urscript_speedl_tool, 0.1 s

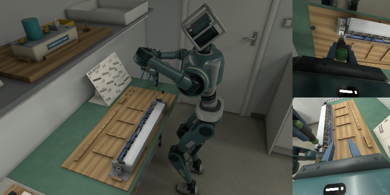R -37 812 1396, -32 50 -81, -93 0 37, 44. L 44 788 1298, 1 100 -1, -44 0 -90, 29. Base. Camera 1828, -2 58 82, 100 3 0

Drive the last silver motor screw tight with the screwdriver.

speedl(in_tool([0.000, 0.000, 0.000, 0.00, 0.00, 0.00]), a=5) # right
rq_move(152) # right
speedl(in_tool([0.005, 0.009, 0.003, -0.03, -0.03, -2.12]), a=5) # left
rq_move(255) # left
set_base([0.000, 0.000, 0.00])
